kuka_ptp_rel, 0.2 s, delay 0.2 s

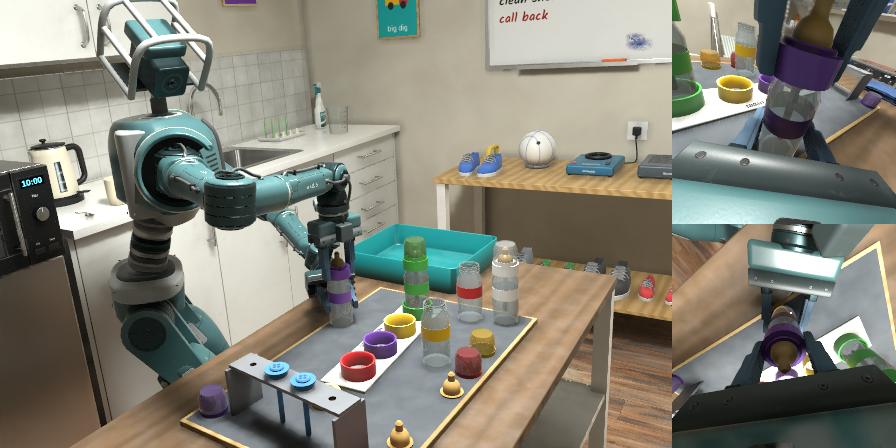R joints 85 79 -92 124 85 -86 114, 352 -334 936, 0 -1 -100, 93 36 0, 53. L joints 50 -12 -94 60 -25 12 -104, 351 -339 860, -1 -98 -19, -100 1 1, 51. Torso joints 403. Base. Camera 51 -1553 1421, 23 93 -29, 96 -26 -8

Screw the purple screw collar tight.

R: PTP_REL {A1 -0.01, A2 -0.01, A3 0.01, A4 -0.08, A5 0.14, A6 -0.01, A7 -0.06}
R: GRIP(68.0)
L: GRIP(46.4)
